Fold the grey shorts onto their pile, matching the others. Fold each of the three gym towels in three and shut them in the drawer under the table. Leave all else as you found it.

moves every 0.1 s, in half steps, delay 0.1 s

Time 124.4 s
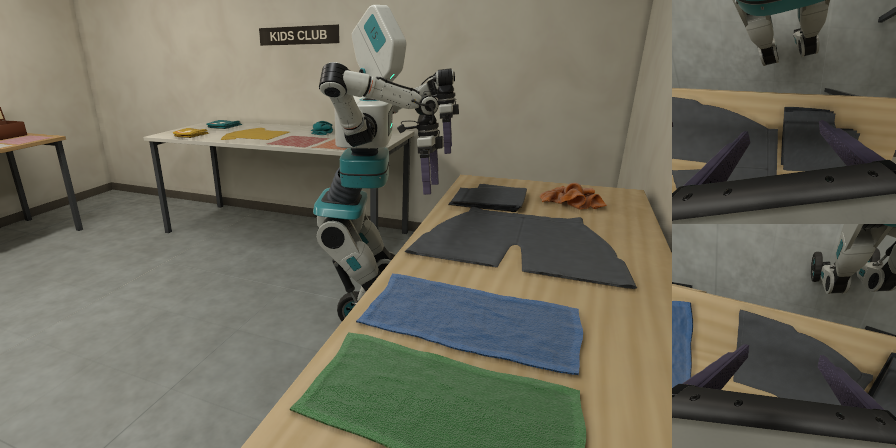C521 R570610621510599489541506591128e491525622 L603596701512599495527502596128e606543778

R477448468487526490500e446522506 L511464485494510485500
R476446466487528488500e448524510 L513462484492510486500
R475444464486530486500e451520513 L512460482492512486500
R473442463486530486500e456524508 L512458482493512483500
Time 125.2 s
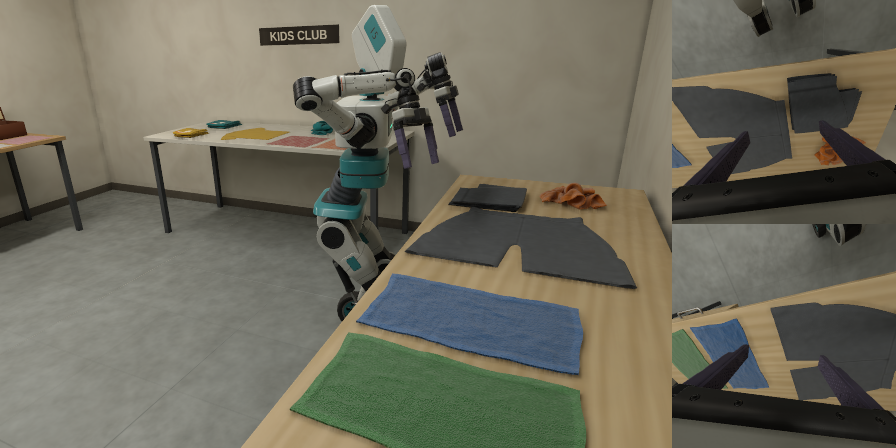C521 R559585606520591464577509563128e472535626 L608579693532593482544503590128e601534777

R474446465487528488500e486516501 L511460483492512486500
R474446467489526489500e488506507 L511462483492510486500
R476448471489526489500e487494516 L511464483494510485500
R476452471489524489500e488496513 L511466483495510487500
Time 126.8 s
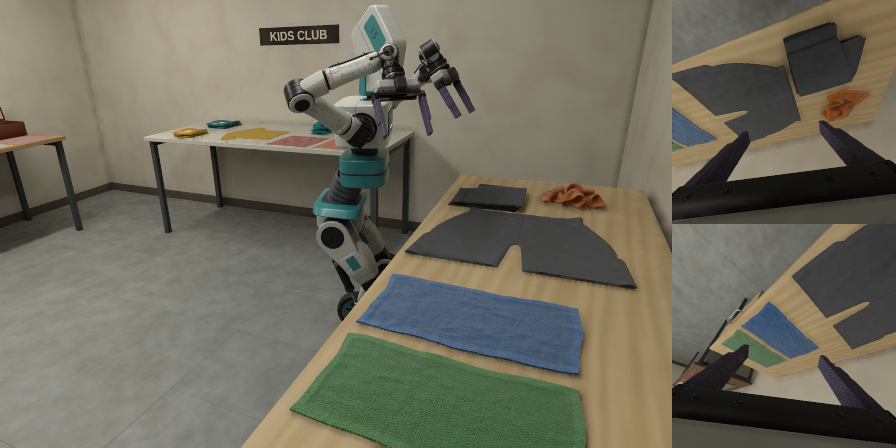C521 R544562591514579440597501523128e464536632 L611562684546582466560500580128e598529776

R495500498 B493500448
R496500500 B492501441
B492501442
L500500500 B493500450
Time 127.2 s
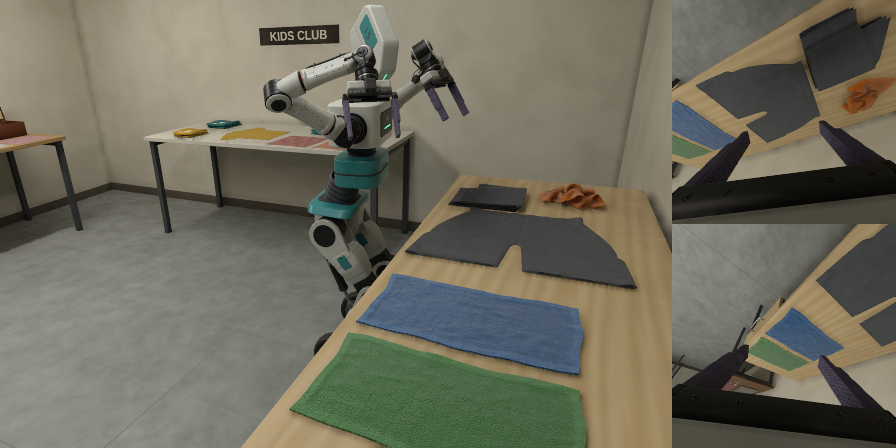C521 R518562589505579439600500509128e448536639 L599562671541582460571500571128e599529766

B495500464
L502500499 B498500483
R504500500 L503500503498500501500
hold
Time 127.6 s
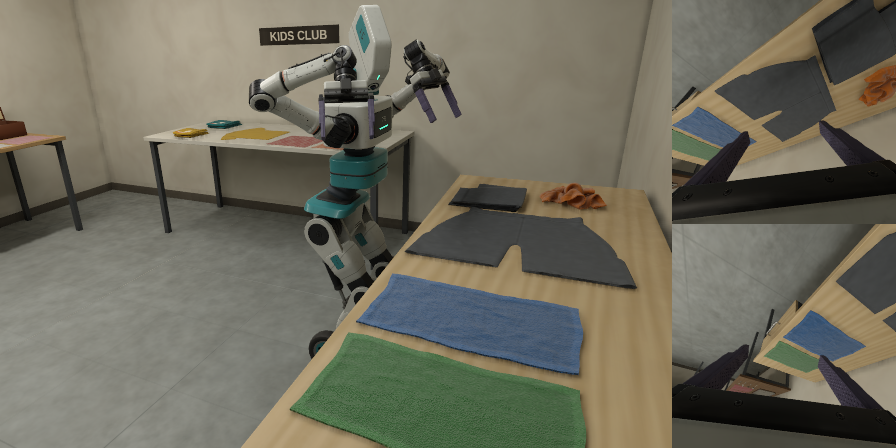C521 R503562590500579438600500500128e435536648 L590562664537582457577500564128e599529756

hold
hold
hold
hold
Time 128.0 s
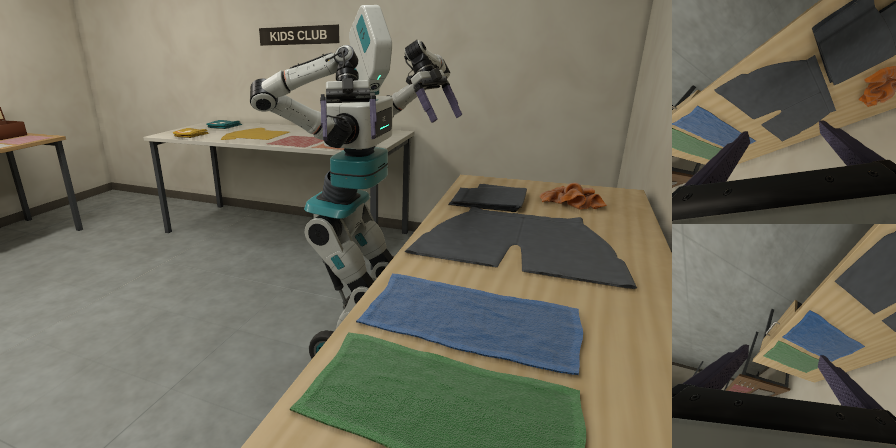C521 R504562590500579438600500500128e436536647 L591562664537582456576500565128e600529757

hold
R500502500
R499508496503496501500
R499518492507490502500
R502528489510486505500
R503538486513480506500
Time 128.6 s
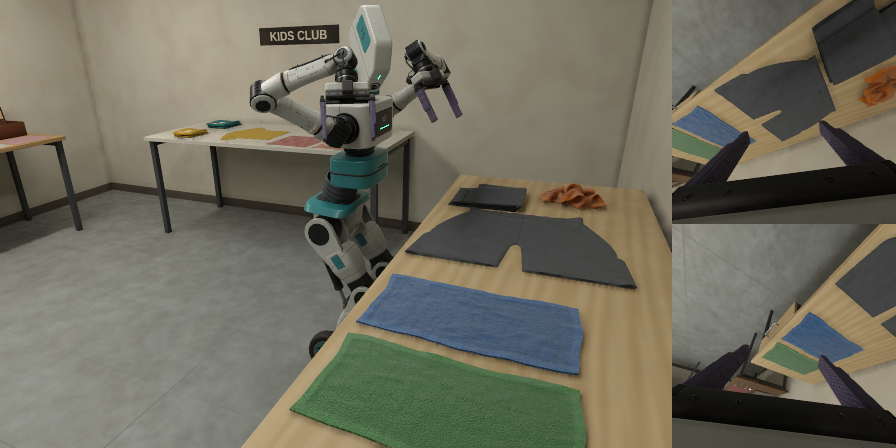C521 R504565588502581441600501505128e435539645 L591562664537582456576500564128e600529757

R504548483516474507500
R508558482518468508500e500546466
R515568483521462509500e503554458
R524576484521454509500e507556457
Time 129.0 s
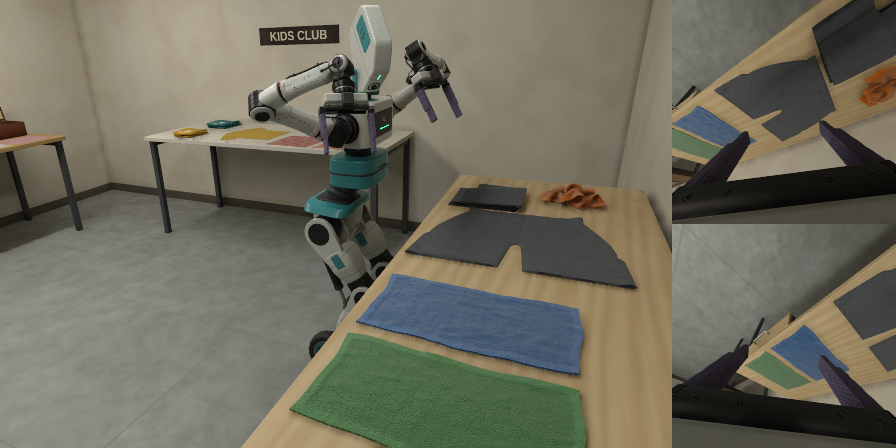C521 R505574585508587451597504523128e434545641 L591562664537582456576500564128e600529757

R534580489519448510500e511556457
R543586494519440510500e521556453
R553588499517434511500e528558451
R562586504514428509500e536554449
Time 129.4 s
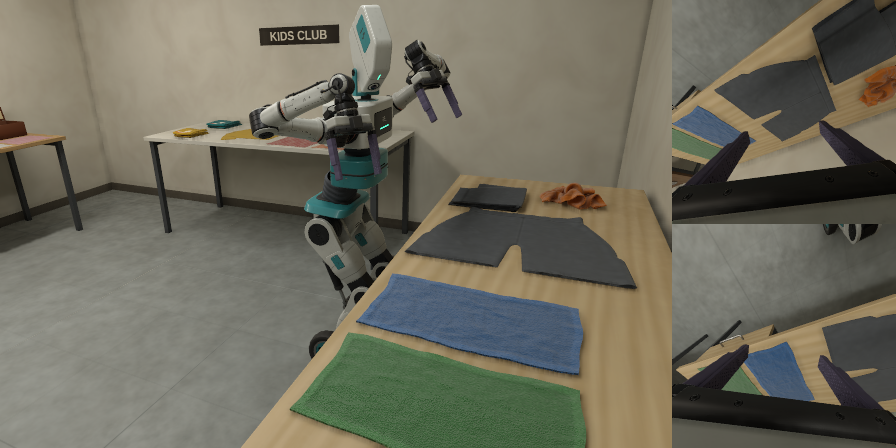C521 R512592583517594470580504560128e437558631 L591562664537582456576500564128e600529757

R568584510510424509500e543548451
R570580516507422508500e548542453
R572574519505420509500e555538453
R573568521501418508500e560530455
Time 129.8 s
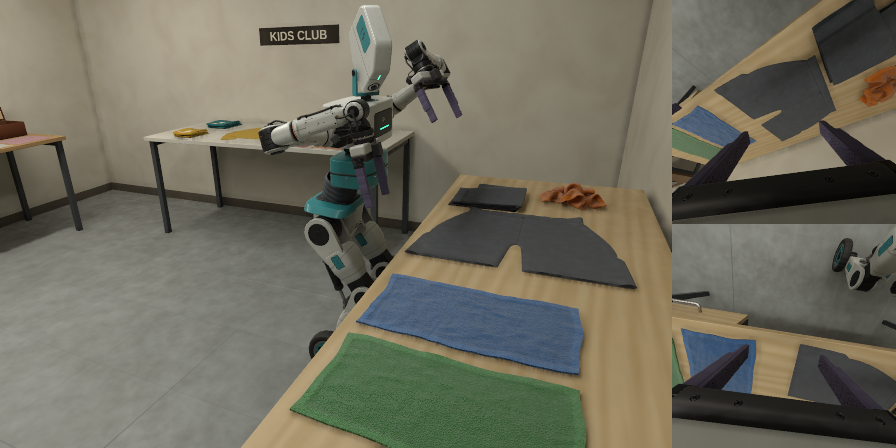C521 R528613585522597493528501596128e450570617 L591562664537582456576500564128e600529757

R569560523498418507500e562520461
R563552523497422508500
R557544521495424508500
R550538517492428507500e559498475
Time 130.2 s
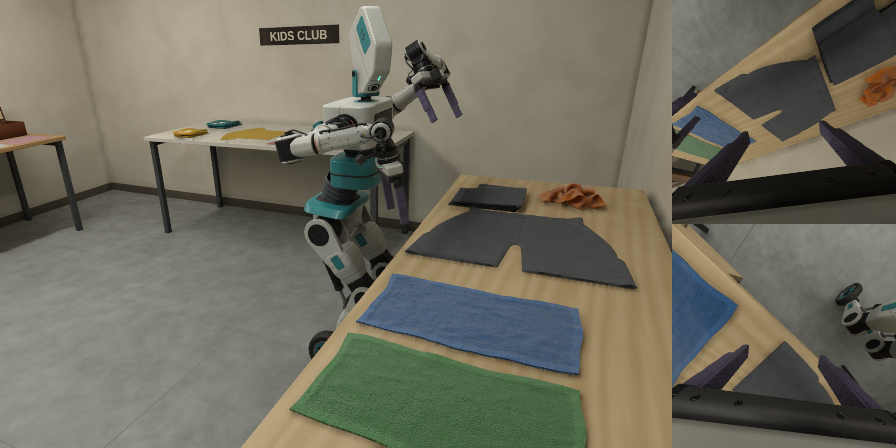C521 R541624589517598503475501597128e460573611 L591562664537582456576500564128e600529757

R541532512492434507500e553488482 Le503494501
R533526507492440507500e549484487
R530518501490440508500e549480487 Le498500501
R523514498491450510500e541482490
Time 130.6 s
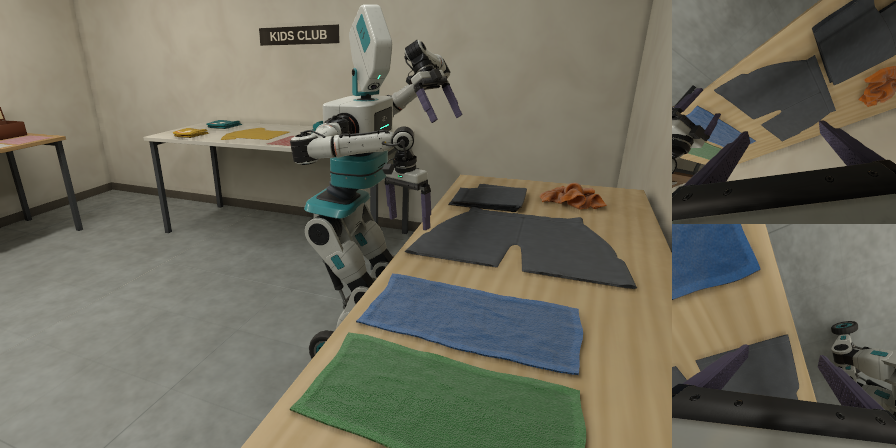C521 R551631592509599505431502573128e472572606 L591562664537582456576500565128e600528757

R514510497492462507500e530486495
R509508496494472507500e520488496
R507504497495480504500e514488499
R504504499499488503500
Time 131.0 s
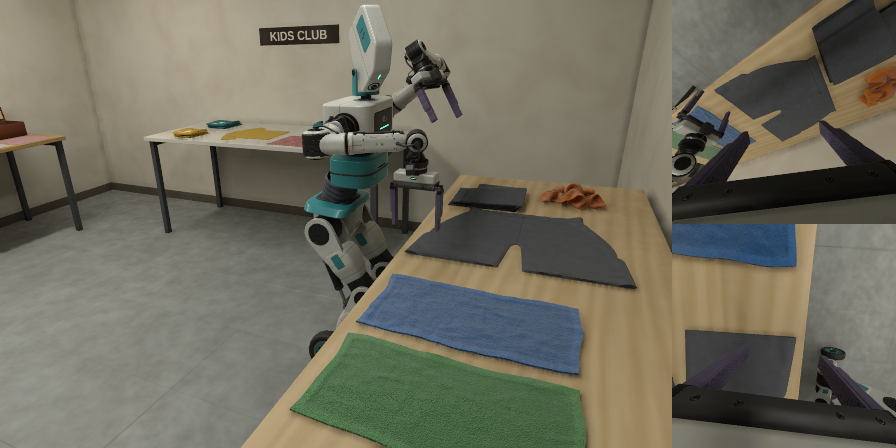C521 R555633591501600501412501548128e480568605 L591562664537582456576500564128e600528757

R502500499500494500500
R500500500500498500500
hold
hold
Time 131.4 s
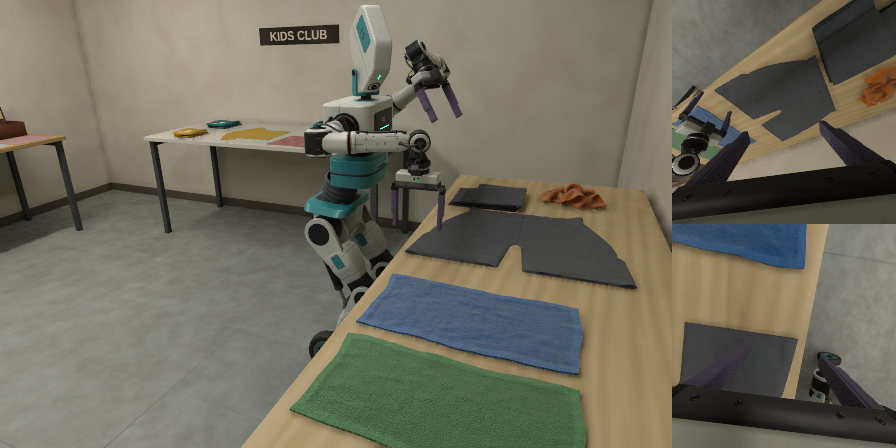C521 R555634591500600500409500542128e481567605 L591562664537582456576500564128e600528757

R500502500500500500460 L505510502499494503460
R500504500500500500460 L510520503500488504460
R500504500500500500460 L512526504500484506460
R500504500500502500460 L513528506500482506500
